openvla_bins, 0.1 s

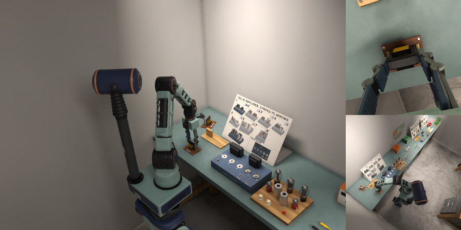R 124 166 2180, 11 82 56, 61 39 -69, 58. Base. Camera 1420, -10 -83 -55

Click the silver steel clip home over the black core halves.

128 128 128 128 128 128 88 128 128 128
